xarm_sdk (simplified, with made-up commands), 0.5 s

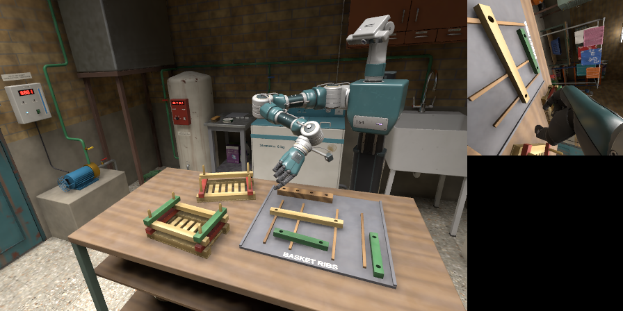R 574 -168 974, 23 -57 -79, 93 36 0, 21, tips 15 22 124, 16 73 126, 7 43 74, -10 40 66, -22 39 59. Base. Camera 1298 237 1427, -71 -60 -38, -62 78 -6
arm.set_servo_cartesian([574.2, -168.3, 974.3, 179.7, 38.1, 111.1])
arm.set_gripper_position(185)
arm.move_thumb(15.2, 21.9, 124.2)
arm.move_index(15.5, 72.5, 125.9)
arm.move_middle(6.7, 43.2, 74.2)
arm.move_ring(-9.5, 40.2, 65.8)
arm.move_little(-21.6, 38.9, 59.3)
base.move(0.0, 0.0, 0.0)

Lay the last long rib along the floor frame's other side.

arm.set_servo_cartesian([590.2, -54.6, 941.5, 180.3, 40.0, 106.3])
arm.set_gripper_position(187)
arm.move_thumb(15.3, 22.2, 124.2)
arm.move_middle(6.7, 43.2, 74.4)
arm.move_ring(-10.4, 39.6, 65.8)
arm.move_little(-21.3, 39.4, 59.1)
